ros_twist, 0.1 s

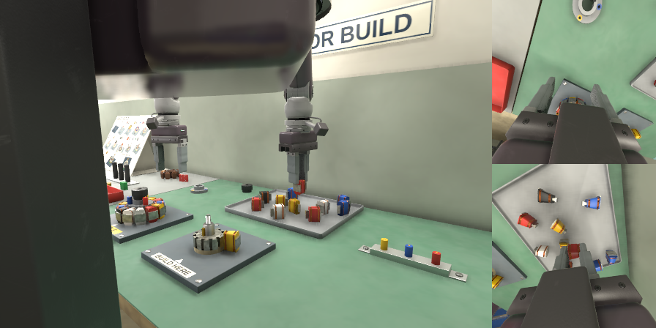R 501 -261 91, 1 0 -100, 67 -74 1, 23. L 562 105 110, -1 0 -100, -32 -95 0, 71. Base. Camera -258 -197 259, 98 10 -17, 9 -100 -2

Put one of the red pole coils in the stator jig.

right_twist: {linear: {x: -0.213, y: 0.117, z: 0.014}, angular: {x: -0.02, y: 0.06, z: 1.34}}
right_gripper: {position: 0.014}
left_twist: {linear: {x: -0.003, y: 0.001, z: 0.002}, angular: {x: 0.00, y: 0.00, z: 0.00}}
left_gripper: {position: 0.071}
cmd_vel: {linear: {x: 0.000, y: 0.000}, angular: {z: 0.00}}
